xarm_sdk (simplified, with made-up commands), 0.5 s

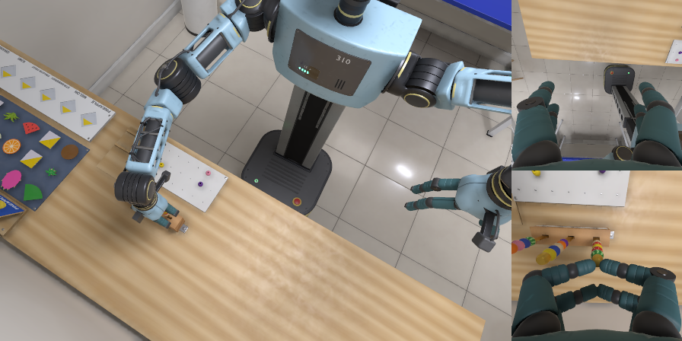R 616 -233 170, 0 0 -100, 0 100 0, 4, tips 19 -9 109, 19 11 109, -19 6 108, -19 -6 108. L 404 342 518, 0 0 -100, 0 -100 0, 112, tips 19 66 131, 19 -66 131, -19 -66 131, -19 66 131. Base. Camera 716 68 1078, -36 -12 -93, -47 88 6
right.set_servo_cartesian([615.9, -233.3, 170.1, 179.8, -0.1, -179.8])
right.set_gripper_position(27)
right.move_thumb(18.6, -8.8, 109.2)
right.move_index(18.6, 10.9, 109.3)
right.move_middle(-18.6, 6.2, 107.8)
right.move_ring(-18.6, -5.9, 107.7)
left.set_servo_cartesian([404.2, 341.9, 517.5, 179.9, 0.1, 0.1])
left.set_gripper_position(850)
left.move_thumb(18.6, 66.1, 131.0)
left.move_index(18.6, -66.1, 131.0)
left.move_middle(-18.6, -66.1, 131.0)
left.move_ring(-18.6, 66.1, 131.0)
base.move(0.0, 0.0, 0.0)

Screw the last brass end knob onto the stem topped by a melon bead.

right.set_servo_cartesian([603.8, -250.7, 169.5, 180.0, -0.2, -249.0])
right.set_gripper_position(0)
right.move_thumb(18.6, -1.8, 104.2)
right.move_index(18.6, -0.1, 101.3)
right.move_middle(-18.6, -1.0, 102.3)
right.move_ring(-18.6, 1.4, 102.3)
left.set_servo_cartesian([404.2, 341.7, 517.6, 179.9, 0.1, 0.1])
base.move(-0.1, 0.0, 0.0)
